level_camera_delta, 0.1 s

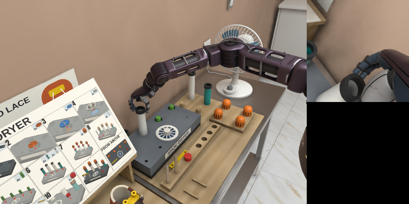R -100 585 795, 0 100 0, -92 0 39, 47, tips 13 9 105, 20 69 105, 6 69 106, -9 35 53, -19 33 47. Base. Camera 794, -4 57 82, 100 8 0

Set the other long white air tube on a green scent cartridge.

R500498500500500500501t500499500i500500500m500500500r500499501l500500501 B500500500
